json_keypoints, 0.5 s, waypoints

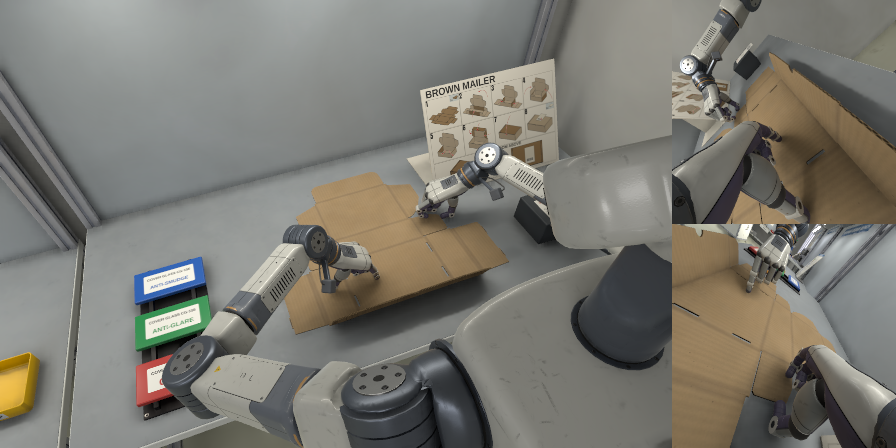R 628 -169 2, 4 17 -99, 20 97 17, 21, tips 16 21 108, 17 71 107, 6 44 74, -10 40 66, -22 39 60. L 498 109 14, 9 0 -100, 3 100 0, 71, tips 15 13 123, 15 -103 124, 6 -43 75, -10 -40 66, -21 -38 60. Base. Camera -62 303 868, 65 -18 -74, -32 -94 -5
{"right": {"points": [623.3, -189.0, 120.1, 623.5, -188.7, -1.6, 631.6, -149.0, 5.4], "thumb": [16.0, 20.8, 107.9], "index": [16.9, 70.5, 107.2], "middle": [6.3, 43.5, 74.2], "ring": [-9.9, 40.2, 66.1], "little": [-21.6, 39.1, 59.9]}, "left": {"points": [487.7, 109.2, 133.7, 500.0, 154.6, 14.3, 496.9, 63.9, 14.0], "thumb": [15.1, 12.6, 122.9], "index": [15.4, -103.0, 124.3], "middle": [6.3, -43.4, 74.8], "ring": [-10.0, -39.7, 66.0], "little": [-21.2, -38.5, 60.3]}, "base": [0.0, 0.0, 0.000]}

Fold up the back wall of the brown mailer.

{"right": {"points": [623.8, -160.9, 162.4, 625.2, -151.3, 42.1, 630.4, -126.0, 47.1], "thumb": [18.1, 27.0, 105.0], "index": [16.8, 69.8, 107.3], "middle": [6.3, 43.5, 74.5], "ring": [-9.9, 40.2, 66.6], "little": [-21.0, 39.1, 58.8]}, "left": {"points": [485.6, 107.8, 121.6, 496.3, 151.2, 4.0, 493.2, 75.8, 0.2], "thumb": [15.2, 12.2, 123.1], "index": [21.1, -91.1, 127.8], "middle": [6.3, -43.4, 74.7], "ring": [-10.1, -39.8, 66.0], "little": [-20.6, -38.7, 60.3]}, "base": [0.0, 0.3, 0.001]}
